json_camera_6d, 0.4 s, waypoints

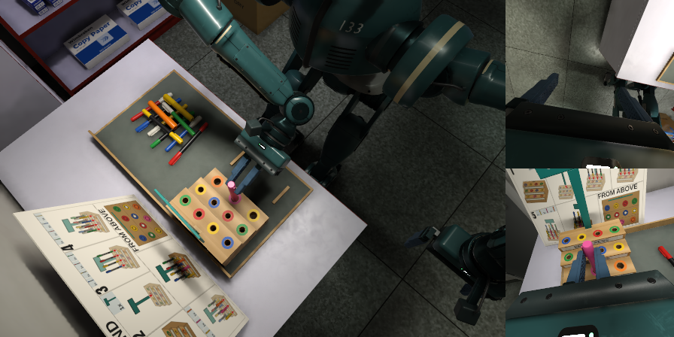R -37 36 718, -60 76 24, -72 -65 25, 17. L 341 177 606, 2 35 94, -72 -65 25, 110. Base. Camera 824, -2 -35 -94
{"right": {"position": [-0.037, 0.036, 0.718], "rotation": [-0.346, 0.016, -0.938, -0.718, -0.648, 0.254], "gripper": 0.017}, "left": {"position": [0.341, 0.177, 0.606], "rotation": [-0.694, 0.679, -0.239, -0.720, -0.646, 0.255], "gripper": 0.110}, "base": [0.000, 0.000, 0.000]}

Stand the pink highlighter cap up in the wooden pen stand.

{"right": {"position": [-0.037, 0.040, 0.728], "rotation": [-0.347, 0.016, -0.938, -0.718, -0.648, 0.255], "gripper": 0.000}, "left": {"position": [0.341, 0.177, 0.605], "rotation": [-0.694, 0.679, -0.238, -0.720, -0.646, 0.255], "gripper": 0.110}, "base": [0.000, 0.000, 0.000]}
